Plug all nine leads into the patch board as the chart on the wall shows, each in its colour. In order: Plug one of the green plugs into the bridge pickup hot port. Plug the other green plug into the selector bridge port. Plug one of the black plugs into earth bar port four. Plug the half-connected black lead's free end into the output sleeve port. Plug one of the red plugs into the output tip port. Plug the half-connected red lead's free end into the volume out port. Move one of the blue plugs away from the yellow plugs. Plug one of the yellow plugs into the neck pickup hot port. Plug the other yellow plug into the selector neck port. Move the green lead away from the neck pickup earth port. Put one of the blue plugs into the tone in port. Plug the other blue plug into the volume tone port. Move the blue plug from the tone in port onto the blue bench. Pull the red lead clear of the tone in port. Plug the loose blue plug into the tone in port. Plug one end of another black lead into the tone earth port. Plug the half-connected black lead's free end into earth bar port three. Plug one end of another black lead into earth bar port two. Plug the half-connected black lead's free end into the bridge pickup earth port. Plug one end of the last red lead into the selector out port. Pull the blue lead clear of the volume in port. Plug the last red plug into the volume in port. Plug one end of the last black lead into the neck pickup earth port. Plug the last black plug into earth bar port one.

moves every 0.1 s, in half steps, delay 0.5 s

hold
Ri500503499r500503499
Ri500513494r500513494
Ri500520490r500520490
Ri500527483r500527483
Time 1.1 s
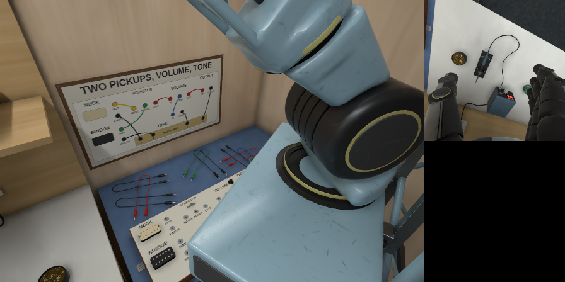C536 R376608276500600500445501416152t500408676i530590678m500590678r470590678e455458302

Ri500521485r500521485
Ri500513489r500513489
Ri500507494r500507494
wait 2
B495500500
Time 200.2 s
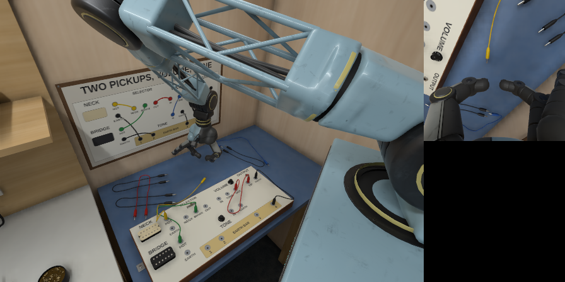C536 R493660431500600500408500540019t500478658i530625657m500520660r470622660e462509355

R499556476500502500500
R498546487
R500532496500500500500
R500520500
R500514500
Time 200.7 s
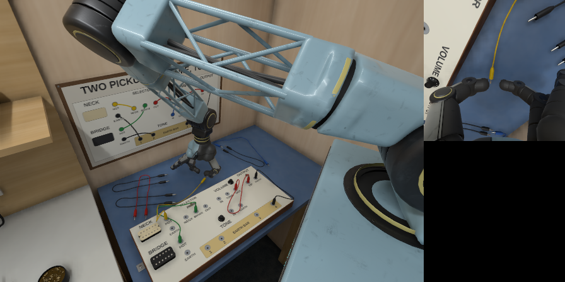C536 R493673421500600500408500540019t500478658i530625657m500520660r470622660e459517353

hold
R500508500
Rt500499500r500503497
Rt500501500i500497503m500496499r500501499
Rt500504499i500493506m500492497r500497502
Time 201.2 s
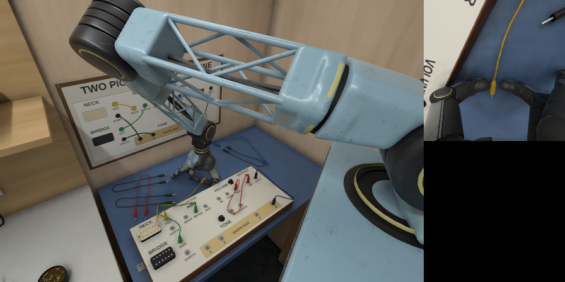C536 R492680420500600500409500540018t500478657i530625657m500520660r470622660e459522354

R501504498t500506498i500493506m500490496r500494505
R500502500t500505499i500492506m500494498r500491507
R503502499t500497502i500503497m500507503r500505495
R504504498t500495503m500510505r500507494
Ri500507494r500509492
Rm500504501r500507493
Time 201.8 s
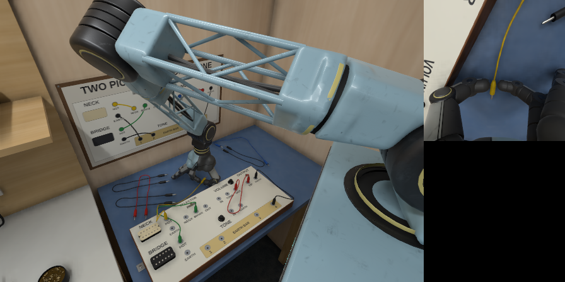C536 R492681420500600500409500540011t500480656i530621660m500514657r470620661e459522354

Rt500496502i500502499m500503501r500503497
R500500500500500500500m500503502
Rt500496503m500503502r500504497
Rt500496503m500503502
Rr500501499
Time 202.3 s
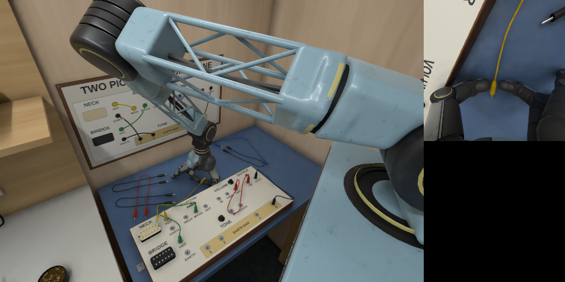C536 R492680420500600500409499541015t500480657i530625657m500518659r470624658e459522354

hold
Rt500501501m500499500
R501506498t500505500m500495500
R501508498498500499500
Rm500495500
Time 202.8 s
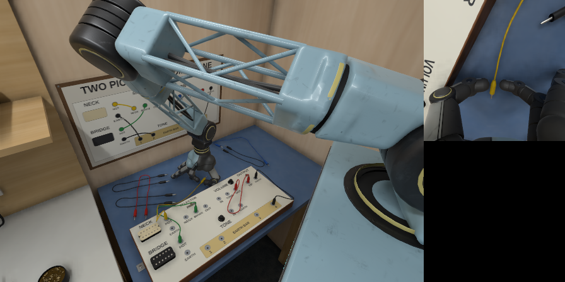C536 R492680420500600500409499541020t500478658i530623658m500520660r470625657e459522354

R500510500t500503500m500495500
Rt500503500
Rm500496501
Rt500498501m500501501
Rt500505498i500499501m500490495r500497502
Rt500511494i500496504m500480488r500494505
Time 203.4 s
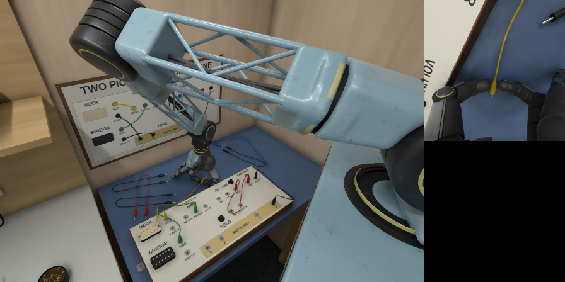C536 R493680420500600500409500541009t500482657i530623658m500515659r470625657e459522354

Rt500516491i500492506m500475483r500493506
Rt500513493i500491507m500480487r500492506
Rm500481489r500492506
R500502500i500492506r500492506
R501498498t500512494i500492506m500482489r500492506
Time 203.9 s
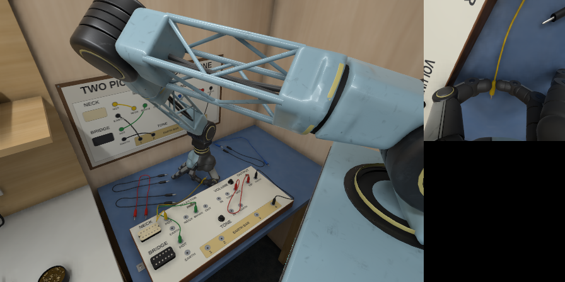C536 R493681420500600500409500541003t500484656i530622659m500510658r470622659e459522354

R501490498t500511495i500492506m500484490r500492506
R504478498i500492506m500483489r500492505
R503470499t500511494i500493505m500482489r500492505
R499468502i500495503m500483489r500492505
R499480502t500507496i500495503m500488493r500492505
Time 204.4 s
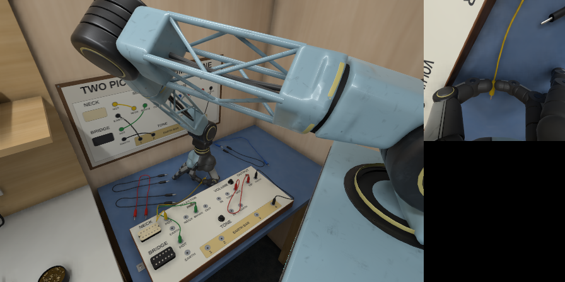C536 R492680420499600500409499541002t500484656i530617663m500510658r470617663e459522355

R500492500t500506497i500495503m500489494r500492505
Ri500495503r500492504
Ri500496502
R501496498
R500488493495502504500i500498501r500497501
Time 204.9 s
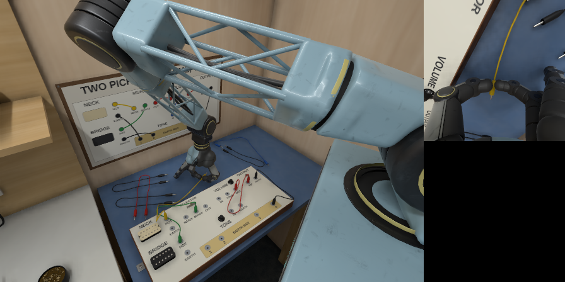C536 R492674420500600500409500541002t500485656i530606671m500510659r470604672e459517353

R495474485489504507500i500497501
R493454474479504511500
R488438462473506514500t500507496i500497501m500488493
R486428451468508518500t500509495i500497501m500485491
R484426443465508518500t500511494i500497501m500483489
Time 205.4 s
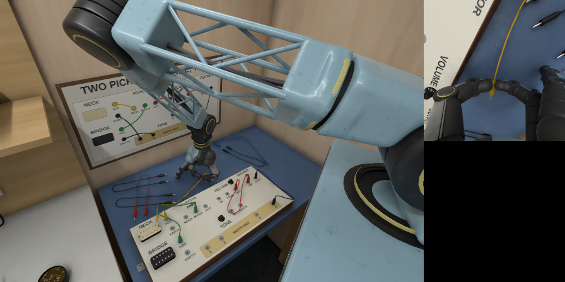C536 R492673419499600499409500541002t500485657i530601674m500510659r470596676e460515353

R483424437464508520500t500513492m500480486
R479426435464508520500t500514491m500478484
R480430433464508520500t500516490m500475482e535456527
R481438436465506523500e533468530
R481454436465506523500t500517490m500473482
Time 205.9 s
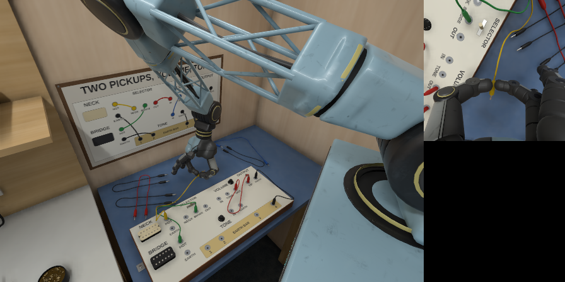C536 R489657408486596477411498546002t500485657i530596676m500510659r470594676e467501359

R482474435465506523500m500473481
R480492433466508524500
R480508433465508525500
R481524436465506525500
R481540439468506525500
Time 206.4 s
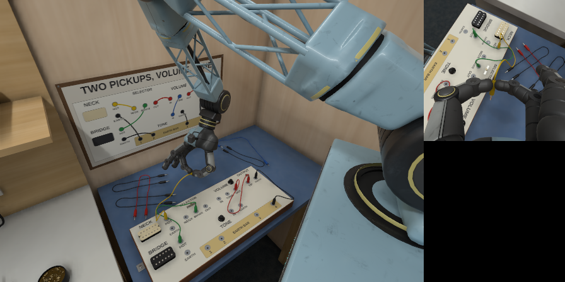C536 R483640390467581452415497552001t500485657i530595676m500510659r470594676e475489365

R483554444468508525500
R487564452471508524500
R492564467476506520500
R495556478482506517500
R497540489489504510500
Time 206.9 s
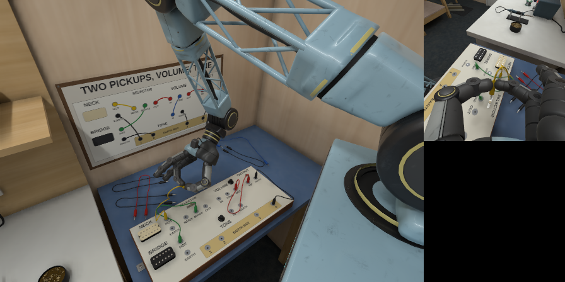C536 R478643373450557434419496558001t500485657i530595676m500510660r470594676e480500379

R500526496
R500514500t500515490i500499500m500475482
Rt500512493i500497501m500480487r500498501
R500500500t500509495i500495502m500485491r500495502
Rt500508496i500498501m500487492r500497501
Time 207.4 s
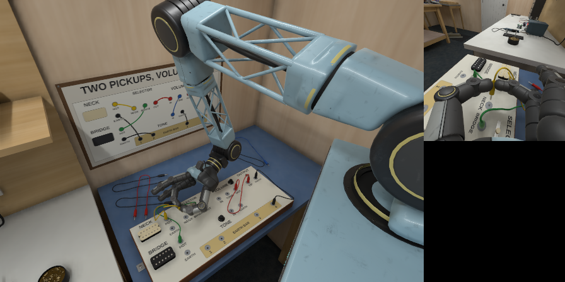C536 R476657365440534428422495563001t500485657i530595676m500510660r470594676e485524392

R502502501i500501500r500500501
R506510506r500502499
R510518511
R505518508
R500516500i500501500r500502499
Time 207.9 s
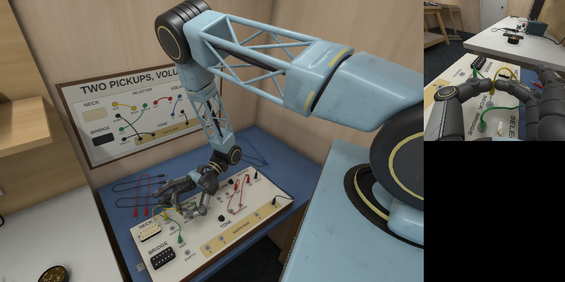C536 R476658365439534428423495563001t500485658i530591677m500510660r470591678e486526392

R498510496
R500506500
hold
hold
Rt500510494i500500499m500484490
